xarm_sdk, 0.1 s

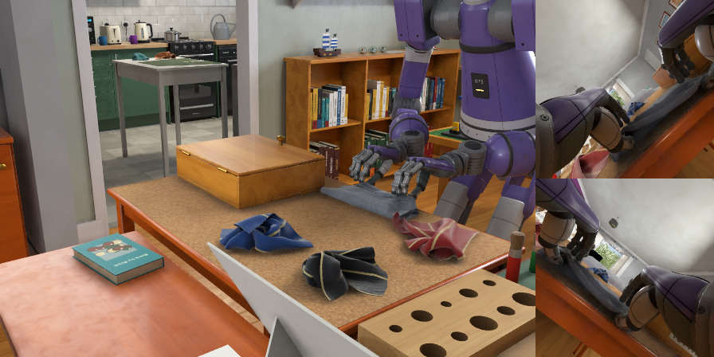R 405 -67 808, 71 0 -70, 70 11 71, 23, tips 15 28 124, 21 66 125, 4 66 125, -13 66 122. L 423 81 816, 71 1 -70, -70 17 -70, 25, tips 15 -27 124, 21 -67 126, 4 -67 125, -12 -67 121. Base. Camera 1370 905 1239, -53 -79 -30, -83 56 -1
right.set_servo_cartesian([405.4, -67.4, 807.8, 134.8, 4.2, 94.5])
right.set_gripper_position(204)
right.move_thumb(14.9, 27.7, 124.2)
right.move_index(21.2, 65.6, 125.0)
right.move_middle(4.3, 66.0, 125.1)
right.move_ring(-12.5, 65.9, 121.9)
left.set_servo_cartesian([422.5, 80.7, 816.3, -135.3, 7.2, -96.6])
left.set_gripper_position(222)
left.move_thumb(14.8, -26.9, 124.3)
left.move_index(21.1, -67.0, 125.6)
left.move_middle(3.8, -67.1, 125.3)
left.move_ring(-12.3, -67.3, 121.4)
base.move(0.0, 0.0, 0.0)

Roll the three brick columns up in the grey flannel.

right.set_servo_cartesian([397.4, -67.4, 808.8, 134.9, 4.2, 94.6])
right.set_gripper_position(202)
right.move_thumb(14.8, 27.9, 124.2)
right.move_index(21.2, 66.3, 125.0)
right.move_middle(4.3, 65.8, 125.0)
right.move_ring(-12.3, 65.2, 121.8)
left.set_servo_cartesian([414.5, 80.6, 816.3, -135.2, 7.2, -96.6])
left.set_gripper_position(221)
left.move_thumb(14.8, -27.0, 124.3)
left.move_index(21.1, -66.9, 125.6)
left.move_middle(3.7, -67.2, 125.7)
left.move_ring(-12.3, -67.7, 121.4)
base.move(0.1, 0.0, 0.0)
